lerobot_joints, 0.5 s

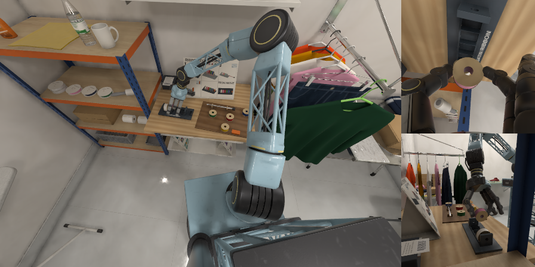R joints 22 52 50 101 -38 30 -125, 765 244 116, 16 35 -92, -96 26 -7, 51, tips 0 -38 175, 30 103 173, 0 36 178, -30 95 176. Torso joints 509. Base. Camera 9 191 847, 53 -10 -84, -18 -98 0
{"j1.pos": 22.1, "j2.pos": 51.9, "j3.pos": 49.6, "j4.pos": 101.2, "j5.pos": -37.9, "j6.pos": 30.2, "j7.pos": -125.0, "grip.pos": 34, "thumb_x.pos": 0.0, "thumb_y.pos": -38.1, "thumb_z.pos": 175.1, "index_x.pos": 30.3, "index_y.pos": 103.0, "index_z.pos": 173.4, "middle_x.pos": 0.0, "middle_y.pos": 36.3, "middle_z.pos": 177.5, "ring_x.pos": -30.3, "ring_y.pos": 95.2, "ring_z.pos": 175.5, "t1.pos": 509.0, "forward.pos": 0.0, "left.pos": 0.0, "turn_left.pos": 0.0}

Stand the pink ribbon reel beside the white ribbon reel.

{"j1.pos": 26.4, "j2.pos": 59.1, "j3.pos": 54.3, "j4.pos": 101.0, "j5.pos": -36.8, "j6.pos": 20.5, "j7.pos": -128.2, "grip.pos": 24, "thumb_x.pos": 0.0, "thumb_y.pos": -19.1, "thumb_z.pos": 170.1, "index_x.pos": 30.3, "index_y.pos": 108.0, "index_z.pos": 169.9, "middle_x.pos": 0.0, "middle_y.pos": 5.3, "middle_z.pos": 167.5, "ring_x.pos": -30.3, "ring_y.pos": 95.3, "ring_z.pos": 175.4, "t1.pos": 509.1, "forward.pos": -0.2, "left.pos": 0.0, "turn_left.pos": 0.0}
